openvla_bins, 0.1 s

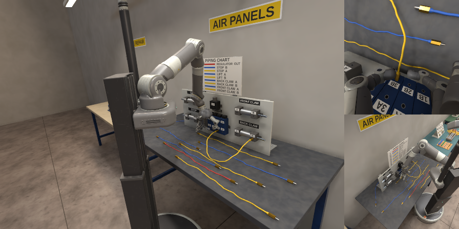R 305 117 1437, 41 90 14, -62 17 76, 25, tips 0 -25 158, 30 124 157, 0 23 160, -30 124 157. Base. Camera 701, -10 -95 -31

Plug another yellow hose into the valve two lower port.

113 129 129 122 107 129 41 128 128 128 128 128 128 128 127 128 128 128 128 128 128 128
